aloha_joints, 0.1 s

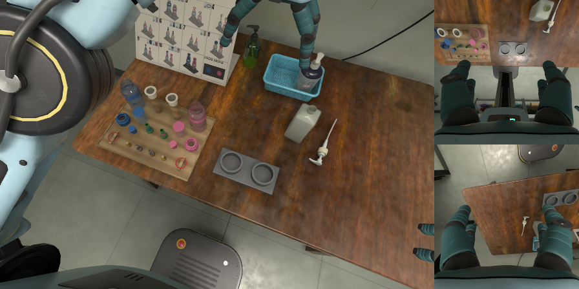R joints 35 123 -11 123 126 -95 -60, 307 -384 384, 4 -1 -100, 15 99 -1, 112, tips 19 -66 131, 19 66 131, -19 66 131, -19 -66 131. L joints 128 -14 -117 26 -43 109 -52, 517 -13 464, 0 0 -100, 0 -100 0, 112, tips 19 66 131, 19 -66 131, -19 -66 131, -19 66 131. Torso joints 678. Base. Camera 211 -41 711, 39 14 -91, 36 -93 1
[2.232, -0.237, -2.038, 0.446, -0.746, 1.906, -0.902, 1.00, 0.019, 0.066, 0.131, 0.019, -0.066, 0.131, -0.019, -0.066, 0.131, -0.019, 0.066, 0.131, 0.612, 2.147, -0.190, 2.143, 2.203, -1.661, -1.045, 1.00, 0.019, -0.066, 0.131, 0.019, 0.066, 0.131, -0.019, 0.066, 0.131, -0.019, -0.066, 0.131, 0.678, 0.000, 0.000, 0.000]

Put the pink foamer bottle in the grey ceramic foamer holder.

[2.233, -0.233, -2.038, 0.454, -0.745, 1.903, -0.899, 1.00, 0.019, 0.066, 0.131, 0.019, -0.066, 0.131, -0.019, -0.066, 0.131, -0.019, 0.066, 0.131, 0.531, 2.046, -0.184, 2.154, 2.044, -1.530, -0.710, 1.00, 0.019, -0.066, 0.131, 0.019, 0.066, 0.131, -0.019, 0.066, 0.131, -0.019, -0.066, 0.131, 0.678, 0.000, 0.000, 0.000]
